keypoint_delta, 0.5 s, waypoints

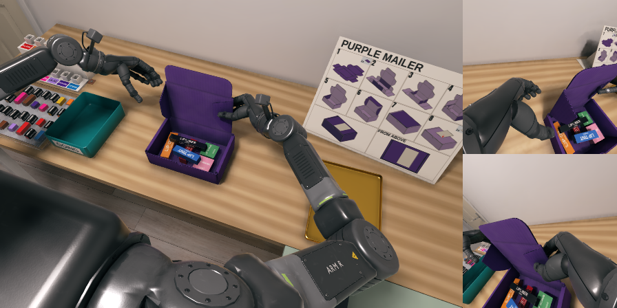R -16 607 558, -87 47 17, 19 0 98, 2, tips 14 40 123, 18 57 125, 5 56 124, -13 53 121, -28 55 109. L -230 589 627, 60 71 -37, -40 -14 -91, 80, tips 15 1 124, 21 -95 126, 4 -95 126, -13 -95 122, -28 -96 107. Base. Camera 754, 1 83 56, 100 -2 0

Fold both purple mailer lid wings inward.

R499501500501499504500500495t502521491i502484493m500498499r501496498l500500500 L545560458459510481472533505t500510499i500491499m500491499r500491500l500493497
